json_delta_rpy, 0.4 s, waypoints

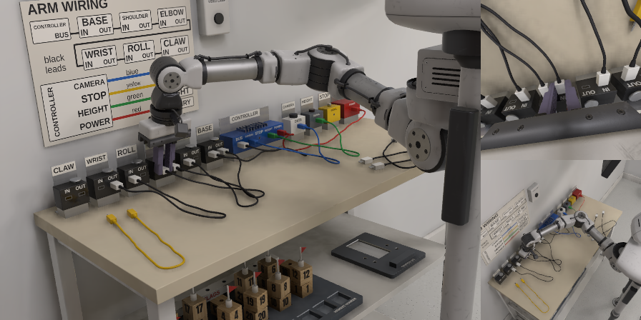R 788 244 52, 23 0 -97, 0 100 0, 17. Base. Camera -255 920 460, 72 -63 -31, -67 -74 -6

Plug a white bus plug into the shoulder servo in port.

{"arm": {"position": {"x": -17.0, "y": 13.4, "z": 42.8}, "rotation": {"roll": 0.0, "pitch": 0.3, "yaw": -0.9}, "grip": 0.29}, "base": {"forward": -0.1, "left": -0.1, "turn_left": 0.0}}
